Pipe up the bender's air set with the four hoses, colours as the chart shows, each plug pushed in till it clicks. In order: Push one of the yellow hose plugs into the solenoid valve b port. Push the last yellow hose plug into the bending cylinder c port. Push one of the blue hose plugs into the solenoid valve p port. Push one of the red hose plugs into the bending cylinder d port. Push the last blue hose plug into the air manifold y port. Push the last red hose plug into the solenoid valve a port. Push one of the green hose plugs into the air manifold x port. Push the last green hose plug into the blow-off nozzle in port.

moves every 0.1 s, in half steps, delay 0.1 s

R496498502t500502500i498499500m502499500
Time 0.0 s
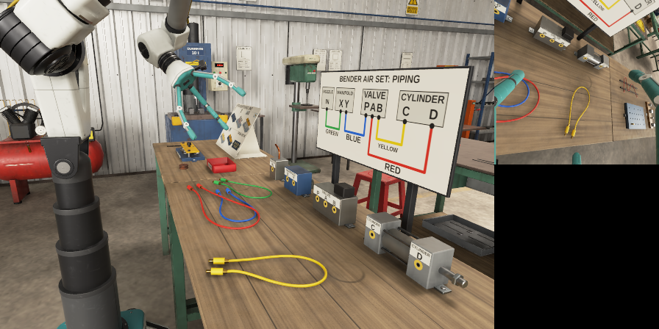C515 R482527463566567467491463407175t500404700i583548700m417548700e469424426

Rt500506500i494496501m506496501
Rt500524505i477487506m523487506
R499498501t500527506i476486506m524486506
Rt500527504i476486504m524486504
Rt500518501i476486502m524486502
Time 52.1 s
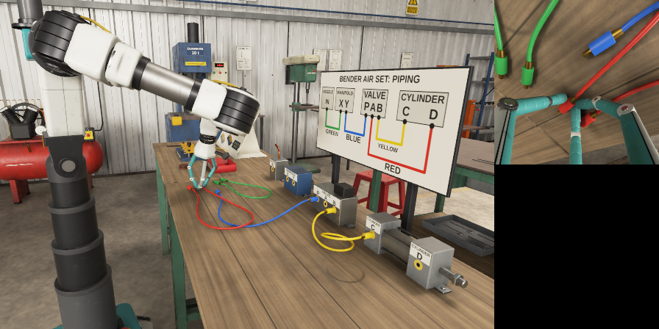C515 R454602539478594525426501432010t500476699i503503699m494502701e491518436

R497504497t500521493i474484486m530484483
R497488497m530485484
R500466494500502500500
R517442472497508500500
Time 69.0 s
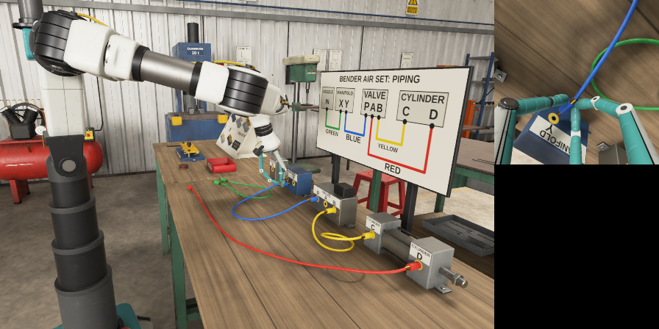C515 R531593524529595515452500588007t500479698i502501698m495501700e496506427

R516498506
R513496506
R516496506
R514496505
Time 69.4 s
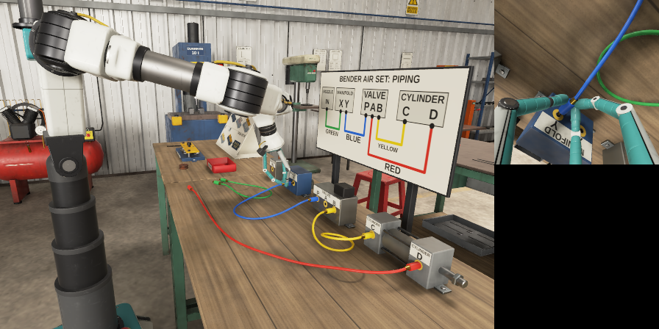C515 R534593525529595515452500588007t500479698i502501698m495501700e496506428

R513496504
Rt500515496i479488490m524487488
Rt500517495i476486488m526486486
Rt500519494i474485486m529484484
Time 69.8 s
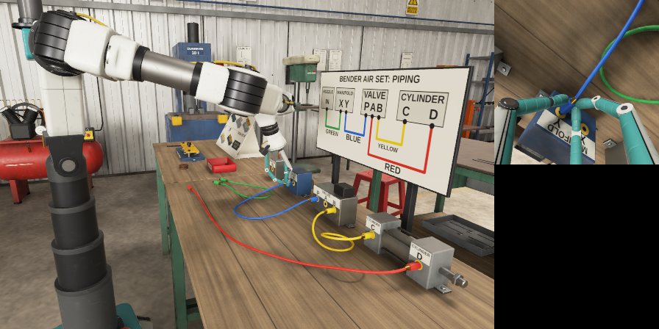C515 R536593525528595515452500588006t500480698i503502699m496502700e495506429

hold
Rt500523492i469482482m533482480
R507496504t500532486i458476472m543476470
R514496505t500534486i457476471m545475469
R519494506i457475470m545474468
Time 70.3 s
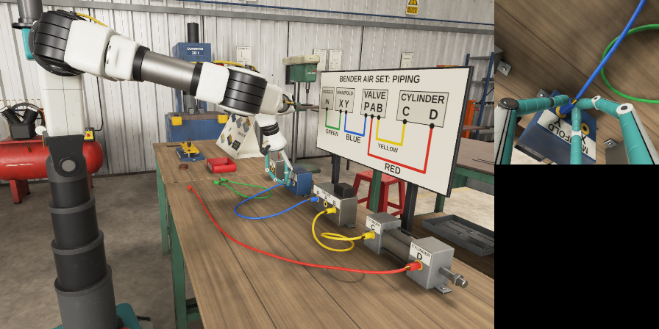C515 R536593526528595515452500588005t500482697i503502698m496502700e495507430

R524494506t500531487
R527494508t500531488
R530494508t500532487
R527494508
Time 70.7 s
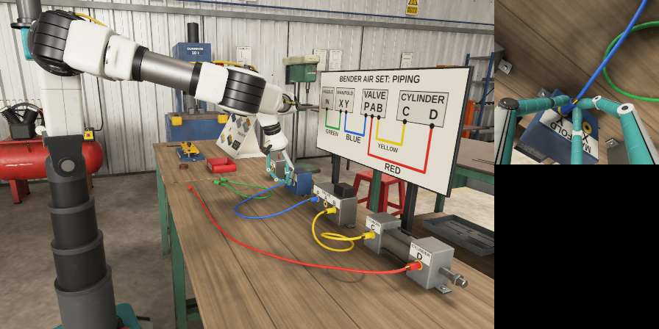C515 R538593526528595515452501588005t500482697i504503699m497503700e495507431

hold
hold
hold
R506494505t500527490i460476475m538476474
R495496503t500523492i464479479m534478478
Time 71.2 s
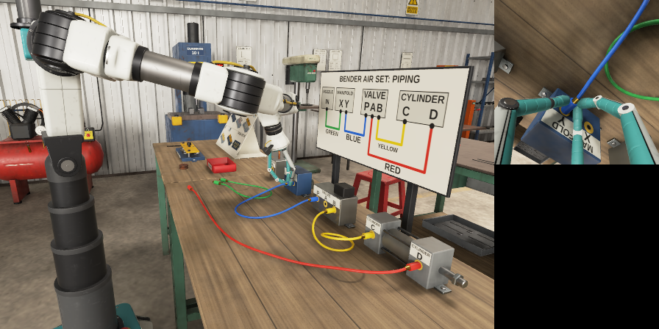C515 R538593526527595514452500588005t500482696i505503699m498503699e495507431

R487498502t500521493i467481481m531480480
R485498502t500519494i470482483m529482482
R486498501t500518495i472484485m528483484
Rt500518495i473485486m528484484
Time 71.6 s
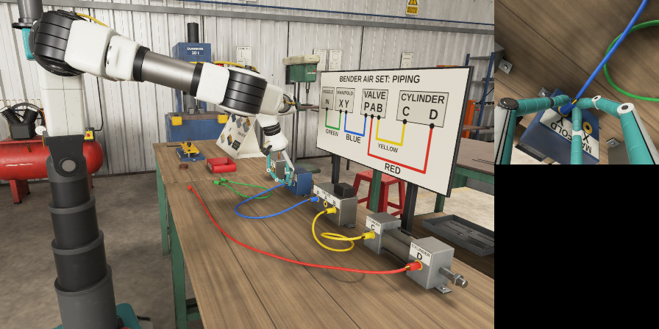C515 R538593526529595515452501588005t500481697i504502698m497502700e495507430

Rt500518495i475486487m527485485
Rt500517495
Ri476487488m527486486
Rt500492500i497499498m502500498
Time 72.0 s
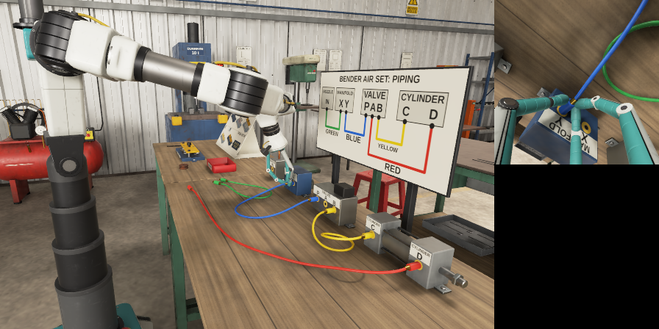C515 R537593526529594515452501588006t500480698i503501698m496501700e496507430

hold
Rt500492500
Rt500491500m505499497
Rt500493501m506499497
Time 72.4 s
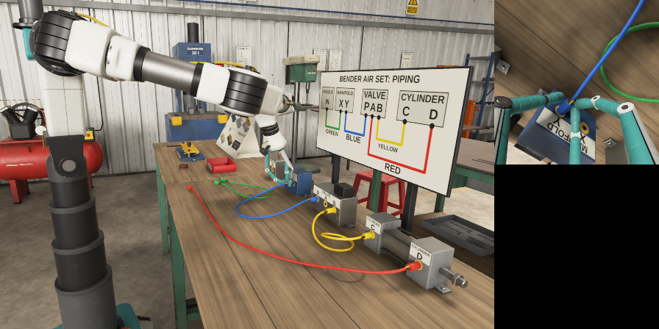C515 R536593526529594515452501588013t500471698i503501698m494502699e495507430

hold
Rt500499501
Rt500500501
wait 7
R493482499
R483464501
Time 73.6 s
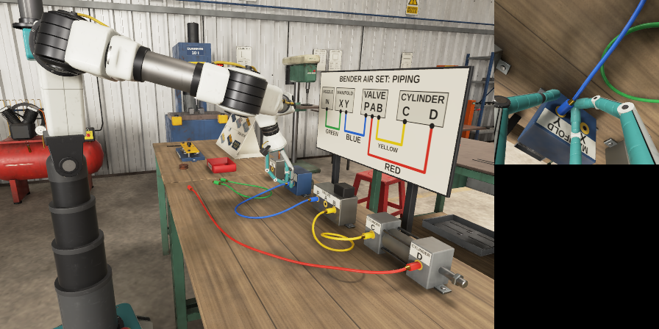C515 R536593526529595515452500588017t500465699i504501698m494502699e495507430

R460438502497492500500
R434424505496482502500
R404428508493466505500e508466485
R382444509492452506500
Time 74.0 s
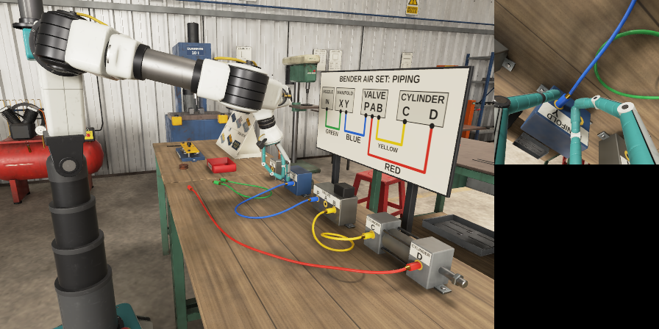C515 R531586526528595515449501586017t500465699i504500698m494501698e496504428

R374462508489440506500
R373474507488432508500
R377482508489428509500
R382488509492424509500
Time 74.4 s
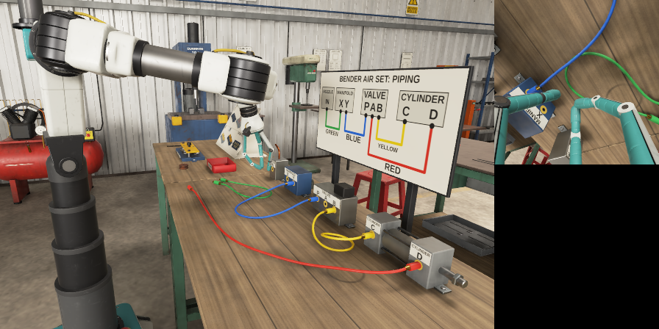C515 R511578528520596518425503565017t500465699i504500698m494501698e497500426

R384492509495422509500
R387496509499422507500
R389500508502422507500
R389502508505422507500e497510500
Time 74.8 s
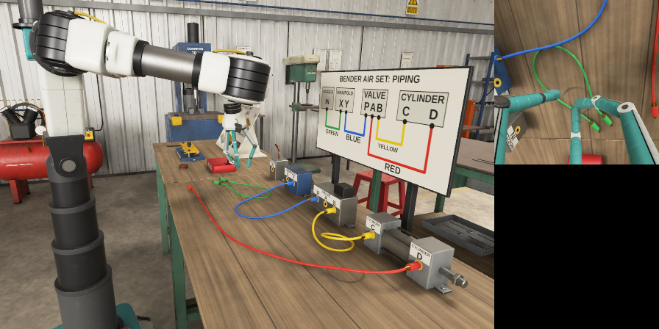C515 R491577529507598520403501526017t500465699i504500698m494501698e497500427

R387506506506422505500e497512503
R384510509509422505500e496516507
R380518508510426504500
R380524508513430504500
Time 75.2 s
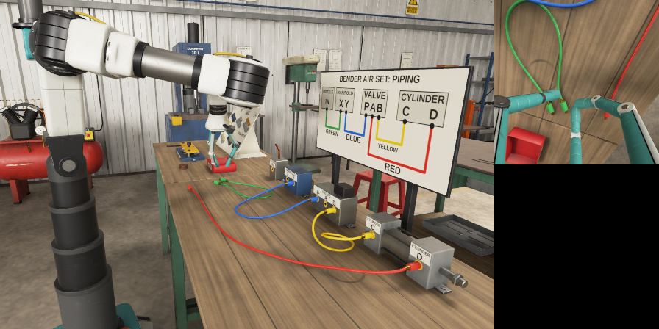C515 R471578531494597523402499480017t500465699i504500698m494501698e497502428

R383536508511440502500
R397546507510450504500
R427548507507466501500
R458542502504480501500
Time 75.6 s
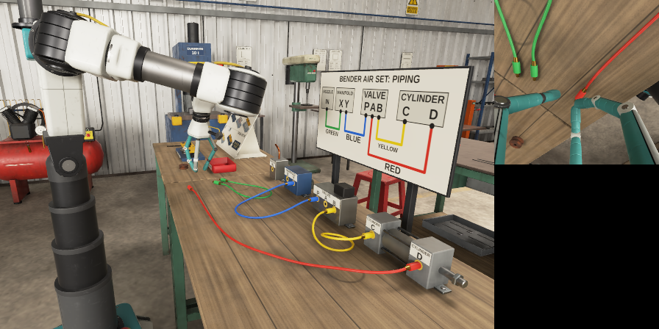C515 R451583532483595525416500445017t500465699i504500698m494501698e495508432

R483528501503492500500
R493514499
hold
hold
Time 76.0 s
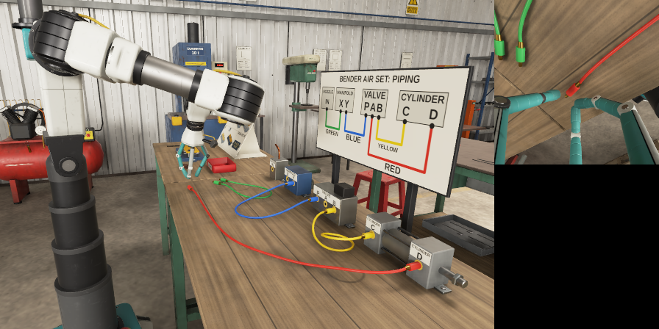C515 R445589532480595526422500438017t500465699i504500698m494501698e494512433

hold
hold
R493524499t500505500i499501502m503500501
R490548499500502500500
R490564499t500505500i498500501
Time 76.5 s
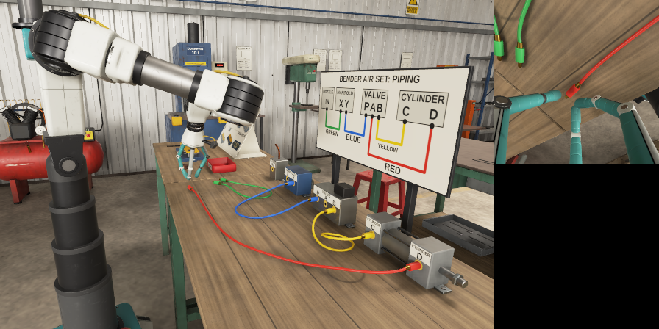C515 R445591532480595526422500438016t500468699i505501699m494502700e494512433

R496560502t500505500
R499546501t500505500
R500534503t500505500m504499499
Rt500505500
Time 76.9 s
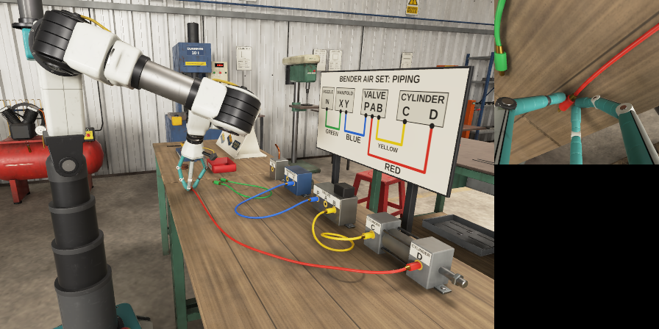C515 R445601532480595526421500439012t500474699i505501700m494502700e492518433

R499508501t500505500i499501500m504499499
R497508500500500500500t500507498i491495496m512494495
Rt500514495i481488490m522489489
Rt500520492i473483485m530484483
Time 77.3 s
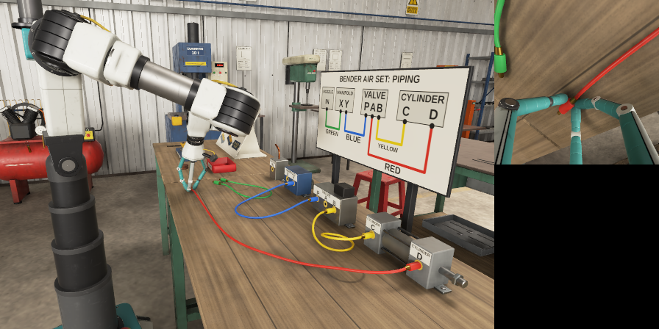C515 R445602533480594527421501439008t500478699i503501699m494502700e492518433

Rt500520493i474485486m530485484
hold
R497502500
R497486500e505488497
R500468497e509478492
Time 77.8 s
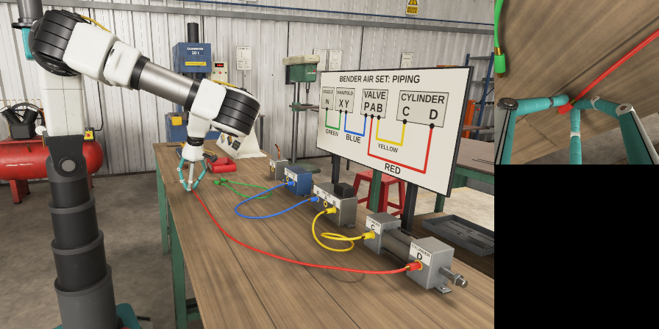C515 R445602533480594527421501439006t500479698i502500698m494501700e491518432

R519438485497508500500t500515496i478488489m526487487
R542420468496518499500t500512497i482490492m522490490
R576424445493532499500
R599438428490544499500
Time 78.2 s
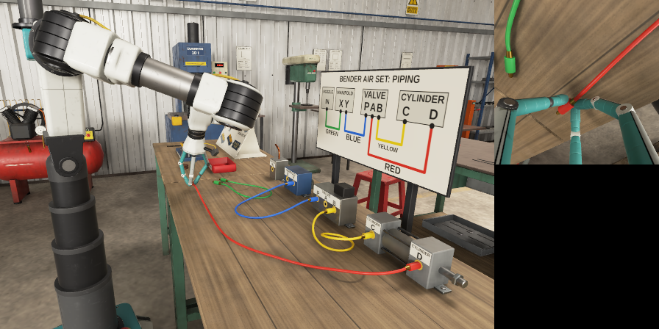C515 R448594531481595526419500442006t500479698i502501698m495501700e493513430

R613456419489554498500
R617464417489560498500
R613474419490564496500e493460405
R612478420491568498500t500514496i480489490m523489488
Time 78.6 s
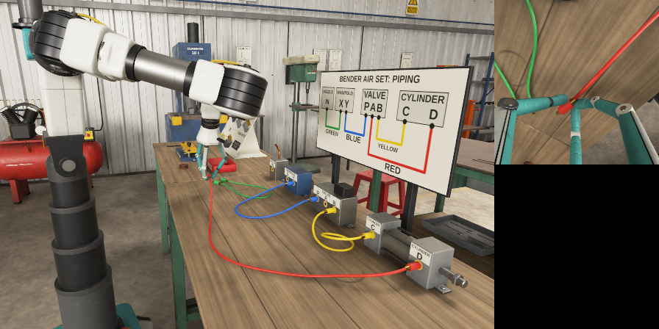C515 R467586518490596525405498467007t500479698i502501699m495501700e494506414

R612482423493570496500t500512496i482490491m522489489
R612484423496570496500t500512497
R611488425497570495500
R611492425500570494500
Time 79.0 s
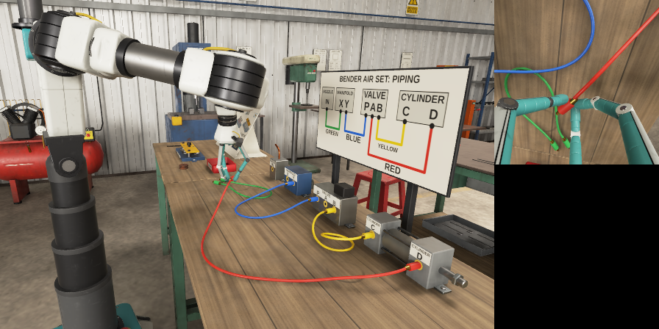C515 R487583504501597523400499508007t500479698i502501698m495501700e492500400

R613494424500570494500
R616496424503570494500e477480439
R619500424505568494500e477484447
R622504424507564493500e479482452
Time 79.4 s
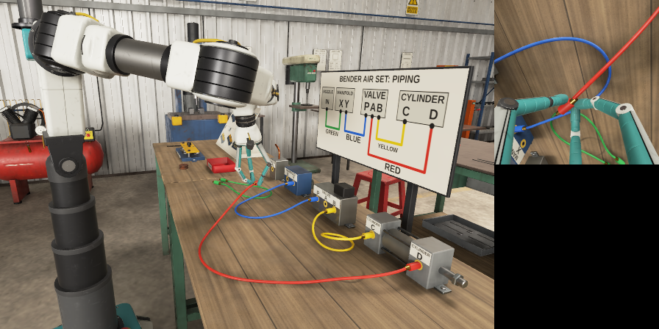C515 R508582491512597520412501547007t500479698i502501698m495501700e488498389

R625510424507558493500
R628518426508552494500
R620532441508542494500
R607546459507532495500
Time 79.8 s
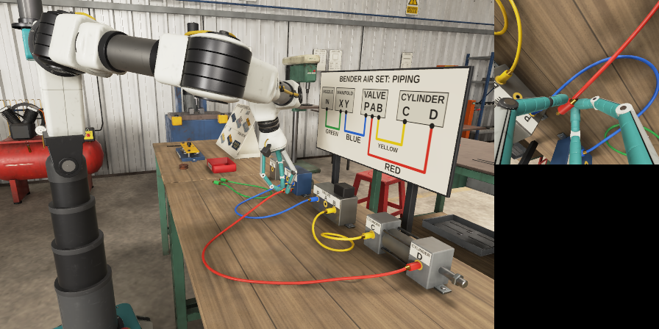C515 R530584478523596518434501575007t500479698i502501698m495501700e485496382

R575548482t500514496i480489490m523489489
R547542496t500516495i478488489m526487487
R520524505500502497500t500518494i475486487m528486485
R506510503t500512496i482490491m522490489
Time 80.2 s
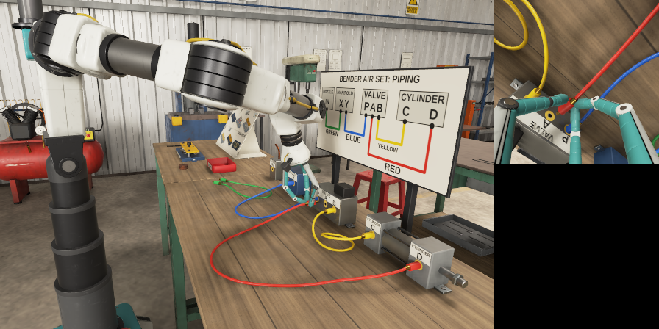C515 R546592472526595518445500584006t500479698i502501698m495501700e486499384

Rt500512497
hold
hold
hold
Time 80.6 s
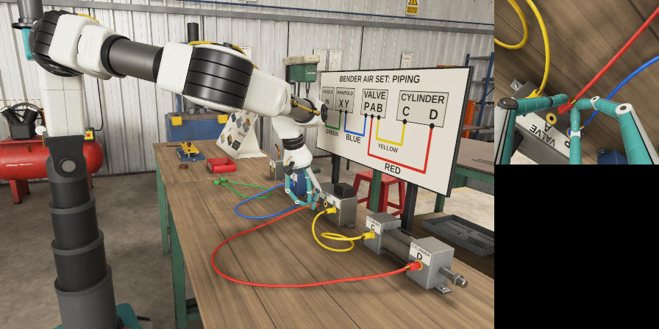C515 R547593473527595517445500584007t500479698i502501698m494501700e486500385

R504496504
R513496506500502497500
R518496510
R516496509
R515496508500500500500
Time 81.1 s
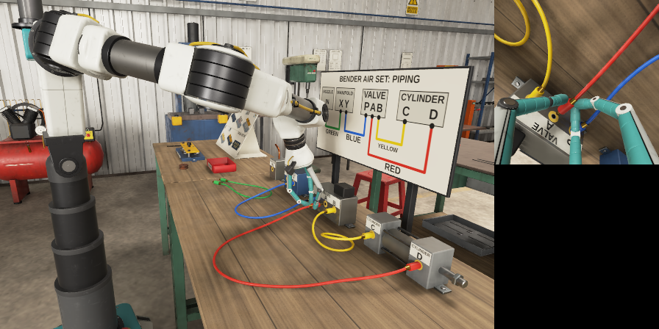C515 R549593473528594517446501584007t500479698i502501698m494501700e487500386

R514496505
R513496506
R513496506
R510494507t500514496i480489490m523489489
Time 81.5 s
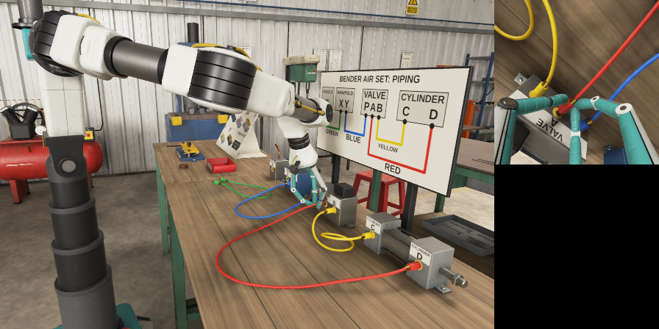C515 R552593474528595517446501584007t500479698i502501698m495501700e488500388

Rt500516495i477488488m525487487
Rt500518494i474486486m528485485
Rt500519494i473485486m529485484
R503496503
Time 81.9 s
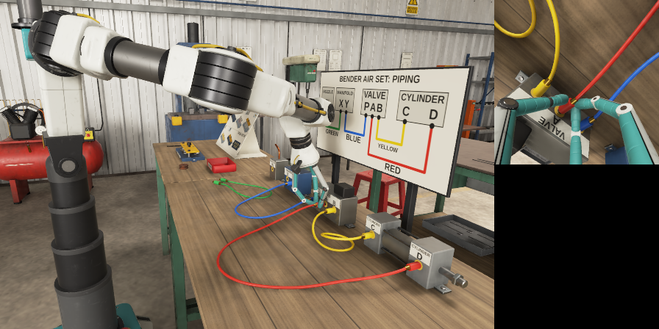C515 R553593475527595517446501584006t500480698i503501698m495501700e488501389

Rt500523492i469482482m534482480
R510496504t500532487i458476472m544476470
R514494505t500533487i457475471m546475469
R520494507i457475470
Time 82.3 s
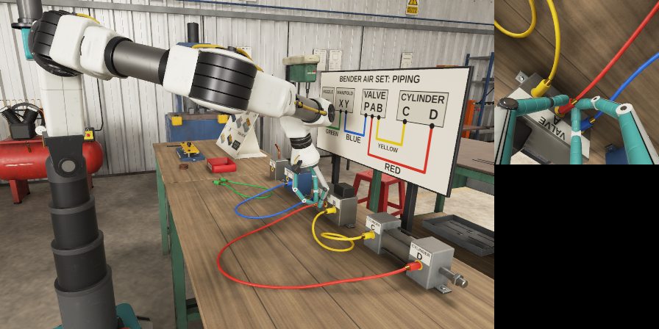C515 R553593475527595517446501584005t500481697i502502698m496502700e488501389

R523492510
R528494511m545474468
R529492513t500532487
hold
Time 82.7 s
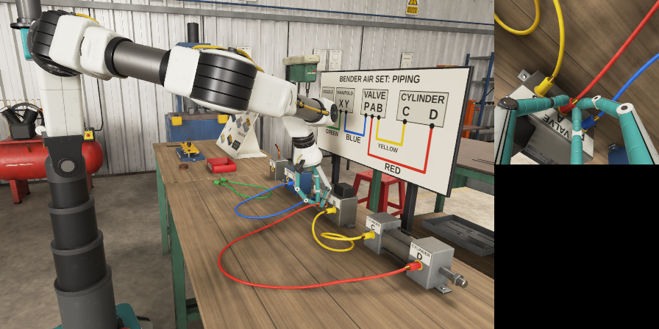C515 R555593475527595516446501584005t500482697i504502699m498502699e489501391

R520492510
hold
hold
R505494507t500529489i457475472m540475472
R493496502t500524491i461478477m536477476
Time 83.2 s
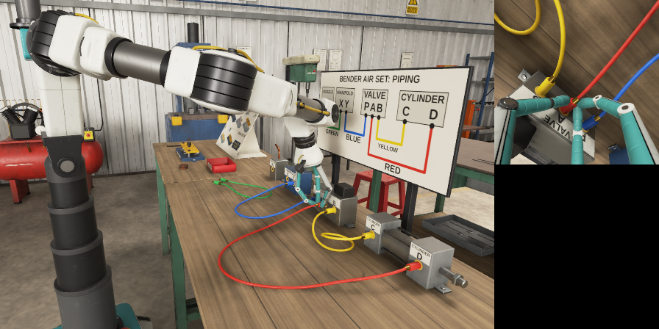C515 R555593475526595516447500585005t500482696i505503699m498503699e489501392

R486498498t500522493i465480480m532479479
R483498498t500520494i468482482m531481481
R484498499t500518495i471483484m529483483
R487498499t500512497i480489490m522488489
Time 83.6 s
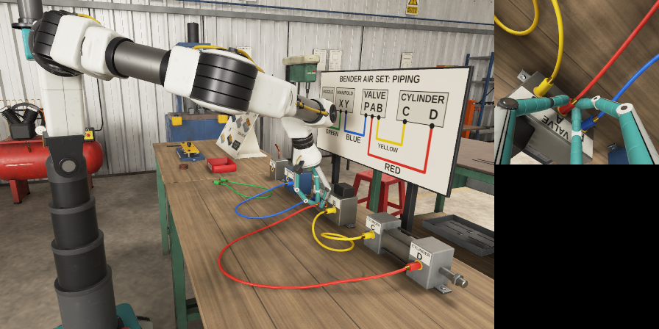C515 R554593475528594517446501584005t500481697i503501699m496502700e488501389

Rt500513497i479488490m523488488
Rt500516496i477488489m525487487
Rt500518495i475487487m528486485
Rt500492500i499500498m503500498
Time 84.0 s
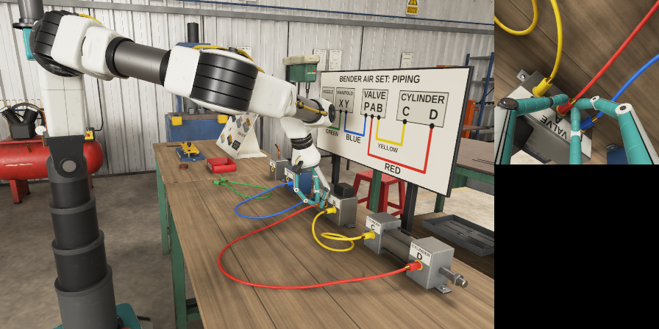C515 R554593475528594517446501584006t500479698i502500699m495501700e488501389

Rt500493500
Rt500493500i498500498
Rt500491500m505499497
Rt500492501i497499498
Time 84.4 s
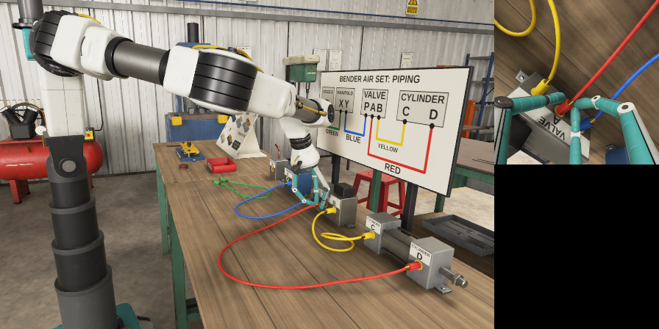C515 R553593475528594517446501584013t500472698i504501698m494502700e488501389

Rm506499497
Rt500499501
hold
hold
Rm505498498
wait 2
R492480500
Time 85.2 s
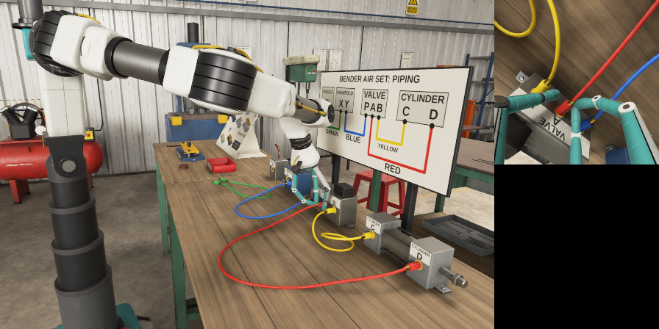C515 R553594475528594517446501584017t500465699i504501697m494502698e488501389

R482460502500498500500
R461436519497490500500
R439424542493476502500m505499498e507472504
R420430574489460503500
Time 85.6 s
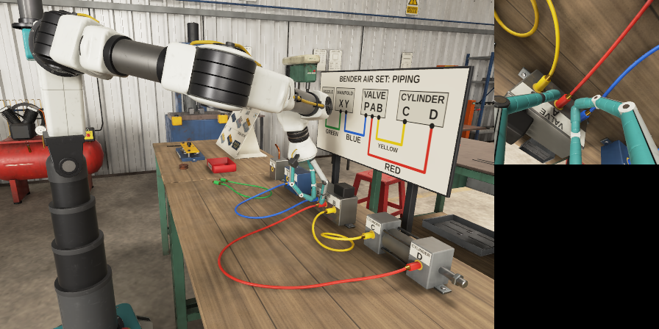C515 R550587476527595517444501583017t500465699i504500697m495501698e487499387

R410444594486446506500
R404464604483434507500i496500499
R407474604484426509500
R411482603485422508500
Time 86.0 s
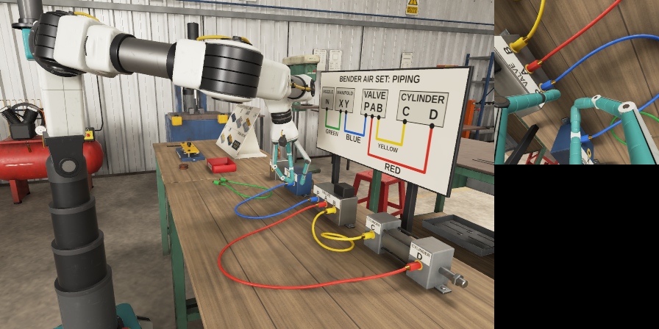C515 R534579491519597517420505560017t500465699i504500697m495501698e491496394

R416486599488418511500
R417492595492416509500
R419494594493416510500e516506581
R422496594498416509500e513504584
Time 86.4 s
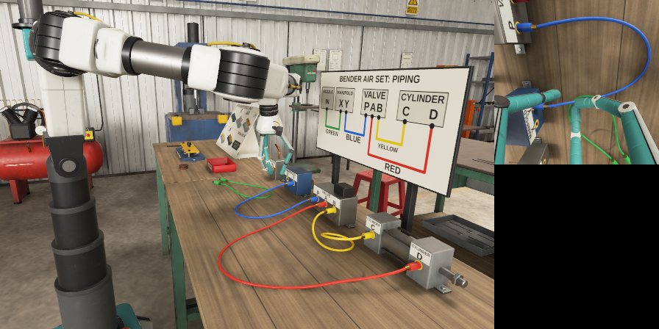C515 R520577508505599516401503516017t500465699i504500697m495501698e495498408

R422498594499416510500e509510586
R422502594502414510500
R422504594505416510500
R422508596510416509500
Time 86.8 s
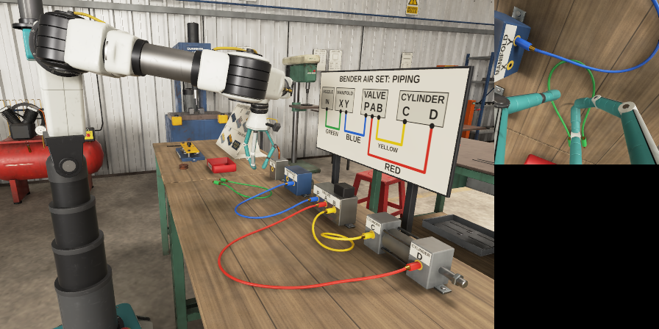C515 R506577524492599515406497467017t500465699i504500697m495501698e497499424

R419510599512418511500
R416516602515422511500
R414522605515426508500
R416536599515436508500
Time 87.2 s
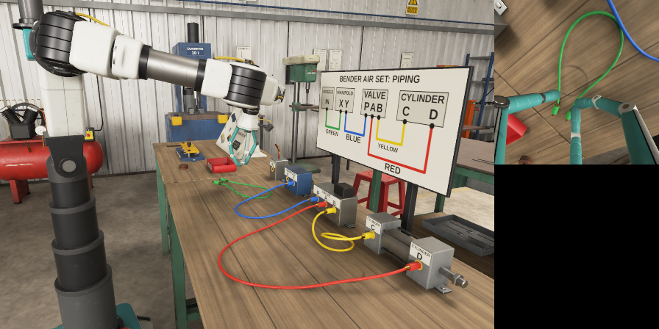C515 R492579541478597514432495427017t500465699i504500697m495501698e496503440

R423544589513446506500
R445546564512464505500
R467542537509478502500
R487526515
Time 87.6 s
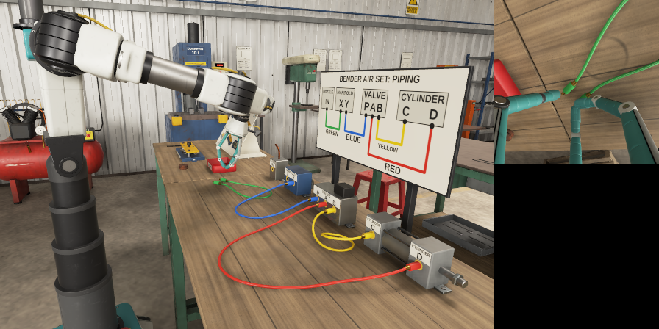C515 R479587555470595513457499410017t500465699i504500697m495501698e491509457

R495514503
hold
hold
hold
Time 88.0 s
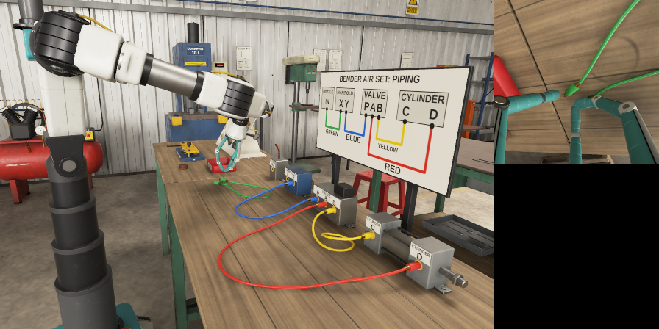C515 R479590556470594514459500409017t500465699i504500697m495501698e489512458

R494522497500510500500t500502500i502503502m500502501
R490544496501518499500t500504500i500502502m502501501
R490562496500518500500t500504500i499501502m503500501
R493558499t500504500i497499500
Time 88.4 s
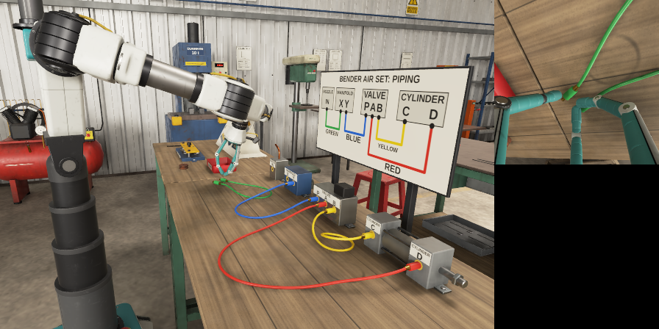C515 R478594556471594516454500411017t500468699i506503699m495503699e489513457

R497546503t500504500i496499500
R499532504t500504501
R500518503t500504500m503499499
R499508501500500497500t500505500
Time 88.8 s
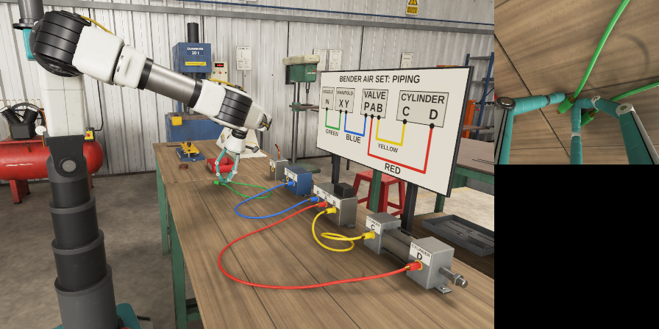C515 R478602556471594516451500413012t500473700i503502699m494502700e488518457

Rt500505500
Rt500505500
Rt500505500
Rt500504499i496496498m509497497
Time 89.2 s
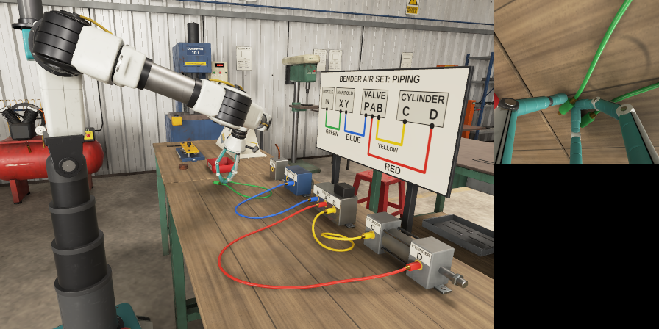C515 R478602556472595517451501413010t500477700i502503699m493502701e487518457

Rt500512496i485490493m519491491
R496504499t500520493i476485487m528485485
R497488497t500521493i474484486m530484484
R497468497499502501500
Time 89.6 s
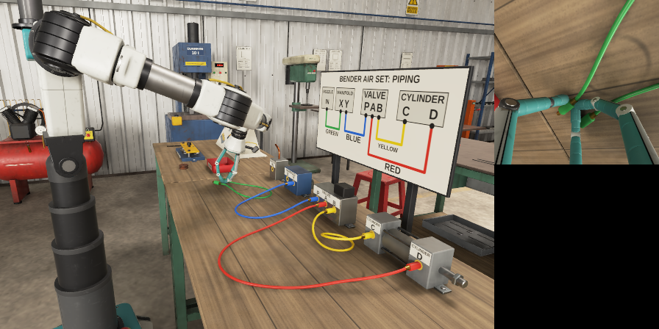C515 R478602556472595517451501413006t500480698i501501698m494501700e487518457

R508434491496514499500
R520412483491532498500t500513496i483489491m522489489
R537414474487554494500
R545432468483572492500t500514496i481489491m524488489
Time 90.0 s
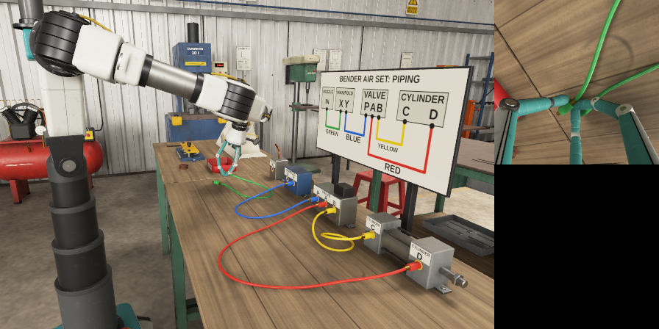C515 R481592555475595517442499418006t500480698i501501698m494501700e490513455

R549454466483582492500t500517495i479487489m526487487
R548468468484588491500t500519494i476486487m529485485
R546476469487590491500t500520493i475485486m530485484
R542480471490590491500
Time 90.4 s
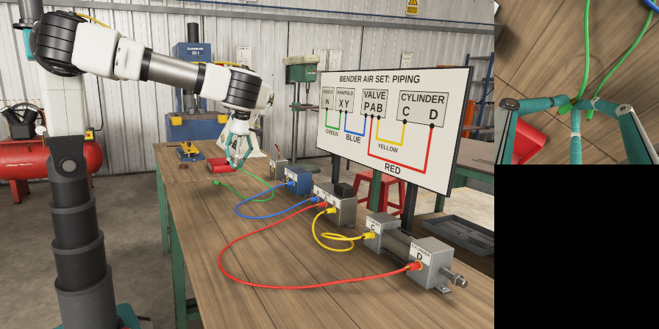C515 R490584549488598517411496455006t500480698i501501699m494501700e494506449

R542484471494592492500
R541488472498592490500t500519494
R544490472501592490500
R545492473504592490500
